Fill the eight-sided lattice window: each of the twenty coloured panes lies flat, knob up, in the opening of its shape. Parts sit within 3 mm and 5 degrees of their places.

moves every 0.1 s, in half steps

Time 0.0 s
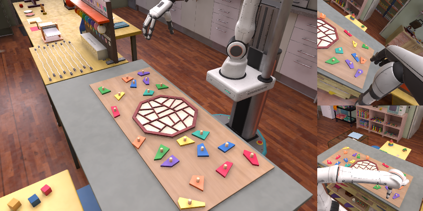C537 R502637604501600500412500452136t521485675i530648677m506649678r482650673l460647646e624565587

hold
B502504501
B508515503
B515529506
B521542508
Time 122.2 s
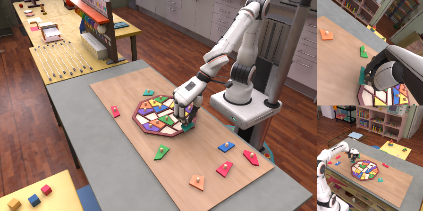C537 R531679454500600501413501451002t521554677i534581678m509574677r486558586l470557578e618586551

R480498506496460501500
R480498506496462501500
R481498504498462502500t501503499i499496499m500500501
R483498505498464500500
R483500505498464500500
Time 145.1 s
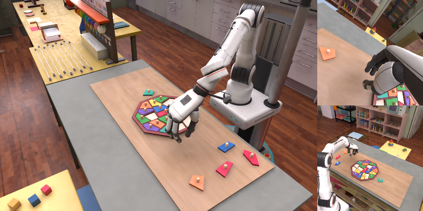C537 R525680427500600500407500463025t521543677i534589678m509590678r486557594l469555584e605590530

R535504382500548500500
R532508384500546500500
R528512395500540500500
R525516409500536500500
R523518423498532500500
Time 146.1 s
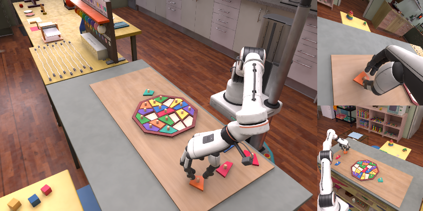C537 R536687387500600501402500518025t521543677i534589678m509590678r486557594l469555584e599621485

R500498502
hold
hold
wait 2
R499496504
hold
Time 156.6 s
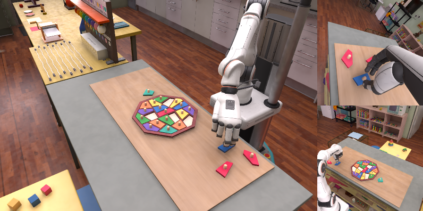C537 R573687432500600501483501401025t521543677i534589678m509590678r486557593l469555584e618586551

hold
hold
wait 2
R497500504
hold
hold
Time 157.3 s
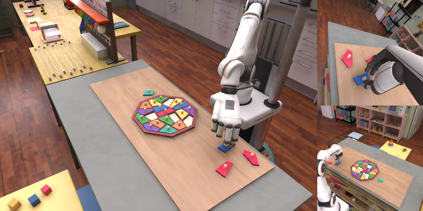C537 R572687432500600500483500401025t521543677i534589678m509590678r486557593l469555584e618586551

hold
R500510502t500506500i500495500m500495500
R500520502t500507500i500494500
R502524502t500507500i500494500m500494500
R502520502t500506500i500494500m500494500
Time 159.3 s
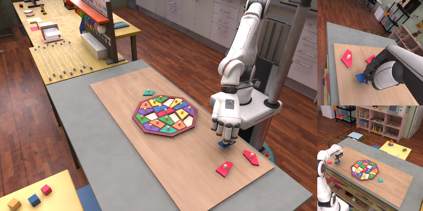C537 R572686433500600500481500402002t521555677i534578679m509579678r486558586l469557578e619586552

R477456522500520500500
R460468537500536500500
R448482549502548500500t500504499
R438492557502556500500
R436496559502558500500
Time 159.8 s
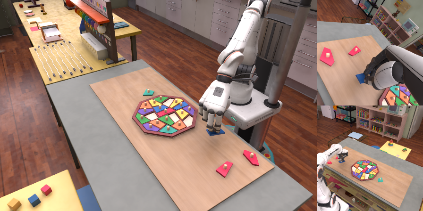C537 R560680444501600499444500417002t521555677i534578679m509579678r486558586l469557578e623586560

R433500561502562500500
R428500566502566502500
R424500569504570503500
R419500574504574503500
R414500575504578503500
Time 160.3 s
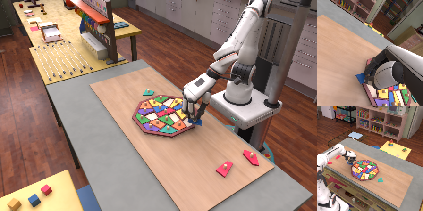C537 R542680460501600499408501462002t521555677i534578679m509579678r486558586l469557578e625586561

R419500574504576501500
R421502571506572501500
R429506564506564501500
R441512554504554503500
R460518539504538503500
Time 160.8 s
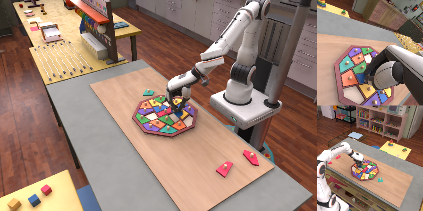C537 R522680478501600498403501523002t521555677i534578679m509579678r486558586l469557578e618586552

R475524524504524501500
R490528512504512501500
R497526506
R500518502
R500512502t499504499
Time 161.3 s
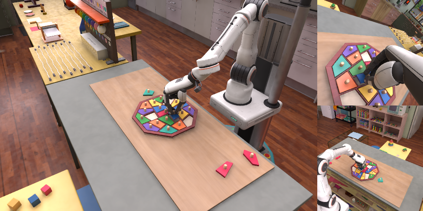C537 R519687481500600500406500534002t521555677i534578679m509579678r486558586l469557578e615586547

hold
hold
hold
hold
R502500500500498500500
R504502499500494500500
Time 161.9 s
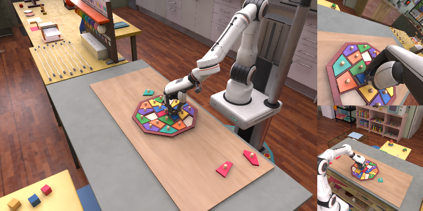C537 R519688481500600500405500533002t520555677i534578679m509579678r486558586l469557578e615586547

R504504499500494500500
R502506500500496500500
R500510502
R500512502
R502510502
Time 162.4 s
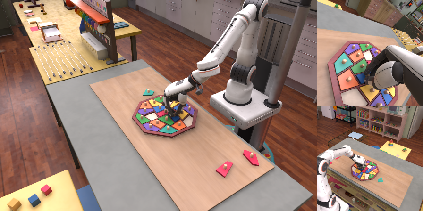C537 R519690481500600501405500530002t520555677i534578679m509579678r486558586l469557578e614586547

R502508502
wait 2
R500500500t500503499m500499499
R500502500t500501500i500499500
Rt500499500i500501500m500501500
R500500502t500499500i500502500m500502500
R500498502t500498500i500503500
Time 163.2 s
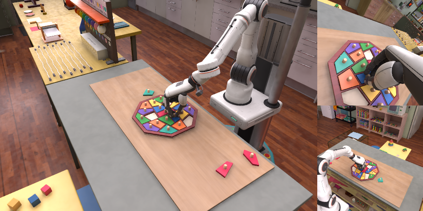C537 R519691481500600501405500530005t520554677i534579679m509580678r486558586l469557578e614586547

R500496502t500497500i500503500m500503500
R500488502t500494500i500506500m500506501r500500501l500500501
R502480500t501490499i500509499m500510500r500500503l500499503
R504470499m500507500l501498504
R511462494t501496500i500504500r500500503l501498504
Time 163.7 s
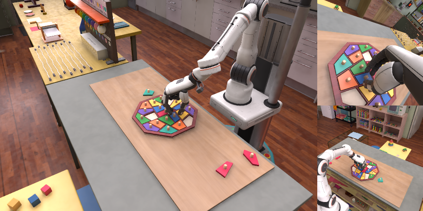C537 R520686480500600500405500530024t521543677i534589678m509590678r486558589l469556581e615586548

R526460481t500499500r500500503l501500502
R543464465500502498500r500500503l501500502
R563476447500506498500r500500503
R580488432500506500500
R597498421500506500500l500500501
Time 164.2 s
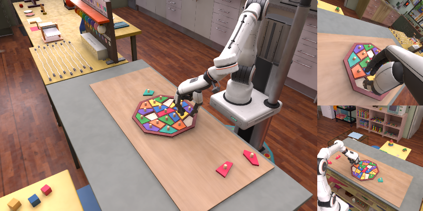C537 R535680467499600501406499534024t521544677i534589678m509590678r486557593l470555584e616586548

R604500414500506498500
R609502411501508496500
R607502410499508496500
R606502412499506496500
R606502412499506496500
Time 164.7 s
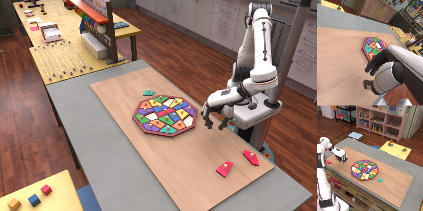C537 R564679443499600501409499540025t521543677i534589678m509590678r486558594l470555585e615588533

R609506411498506498500
R604510414498506498500
R597516421499506496500
R587520427499506496500
R568522444498504498500
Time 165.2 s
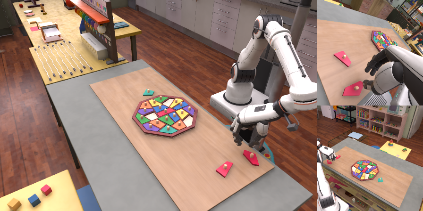C537 R589683421499600501411499546025t521543677i534589678m509590678r486558594l470555585e619596512

R548522460498504498500
R526518479
R512512490
hold
hold
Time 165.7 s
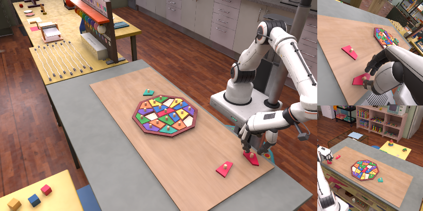C537 R595687416500600501412499547025t521543677i534589678m509590678r486558594l470555585e622600505

hold
R500510502t500505500i500494500m500494500
R500522500
R500526500t500505500i500494500m500494500
R500522502t500505500i500494500m500494500
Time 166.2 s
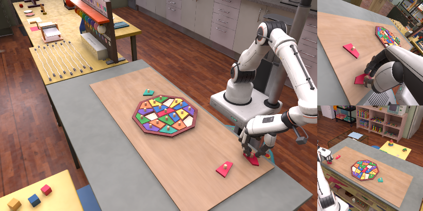C537 R595690416500600501412500547014t521548677i534583678m509584678r486558594l470555585e622600504

R499512504498500500500t500505500i500494500m500494500
R500506502t500505500i500494500m500494500
Rt500505500i500494500m500494500
Rt500502499i499498499m500499499
Rt500504498i499498498m500499498r500500497l501500497
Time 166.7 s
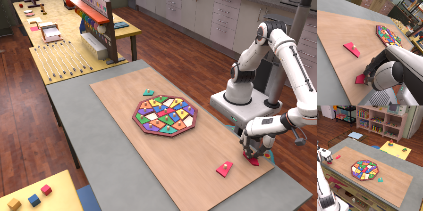C537 R595693416500600500412500547003t521553677i534576678m509577678r486558594l470555585e622600504

Ri499499499r500500496l501500496
Rr500500496
Rt501503499r500501496l500501497
hold
hold
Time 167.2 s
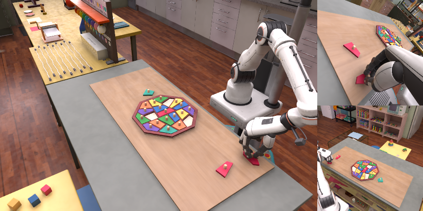C537 R595693416500600500412500547003t521553676i534577678m509578678r486558588l470557579e622600504

R500490502
R500478502r500500498l501500499
R499464504
R497458506500496500500
R492456511500490500500
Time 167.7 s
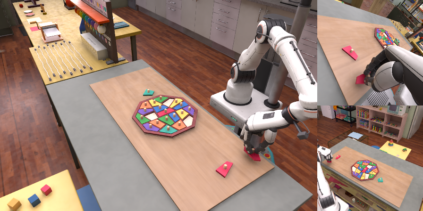C537 R594685417500600500411500545003t521553676i534577678m509578678r486558586l470557578e621599506

R483458517500480500500
R472468529500466500500
R462480540500452500500
R449490551500440502500
R442496558498432502500
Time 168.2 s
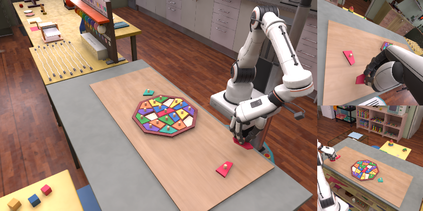C537 R584680426500600501400500504003t521553676i534577678m509578678r486558586l470557578e619590526

R439498562498428502500
R442496560498428502500
R444498559498432502500
R447498555498438502500
R455498546498446502500
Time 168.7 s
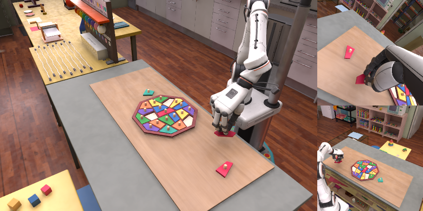C537 R570680441501600500417501444003t521553676i534577678m509578678r486558586l470557578e620586557

R462496538498458502500
R467496532498464502500
R470498529498466502500
R470498529500468500500
R470498529500468500500
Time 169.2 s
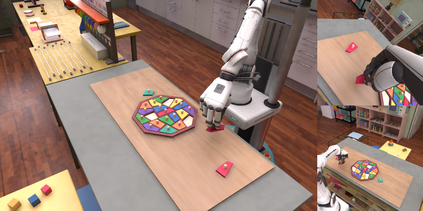C537 R562680449501600500440500420003t521553676i534577678m509578678r486558586l470557578e626587565

R470500527500468500500
R472500527500470502500
R472498527500470502500
R472498529500468500500
R470500529500466498500
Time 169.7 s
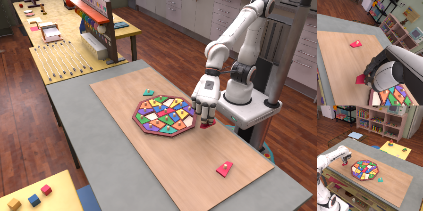C537 R554680456500600500467500406003t521553676i534577678m509578678r486558586l470557578e628587562

R470500529500464500500
R470500529500462500500
R467500532500460500500
R460500539500454500500
R455500544500446500500t500502500
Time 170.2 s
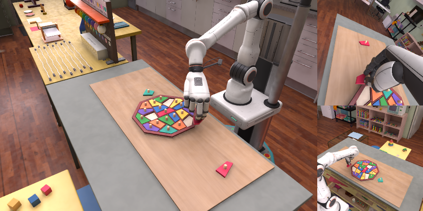C537 R546679464500600499501499400003t521553676i534577678m509578678r486558586l470557578e621586554

R453504546500446498500
R455508544502446498500
R465516536504456499500
R477522526504470499500
R487528516502484498500
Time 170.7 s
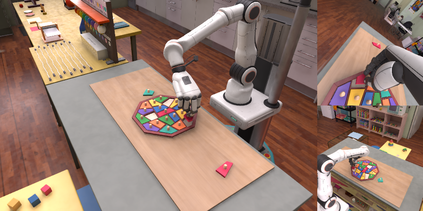C537 R536683474501600498543498410003t521553677i534577678m509578678r486558586l470557578e605587546

R495528507502492500500
R500522502
R502514502502500500500
R502506502
hold
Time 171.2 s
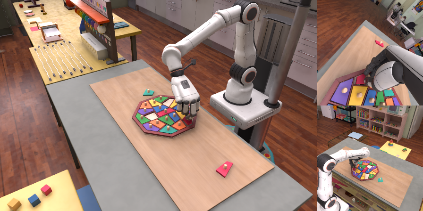C537 R535687474501600499545499410003t521553677i534577678m509578678r486558586l470557578e602588544

hold
hold
R502500502500504500500
R502502502500508500500
R502504502500508500500
R502506502500506500500
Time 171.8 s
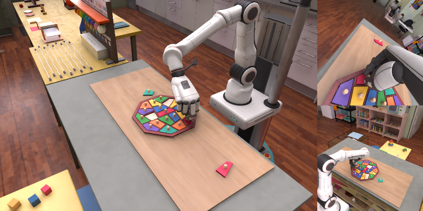C537 R535688474501600500540499408003t521553677i534577678m509578678r486558586l470557578e603588545

R502510502
R502512502
R502512502
R500508502
hold
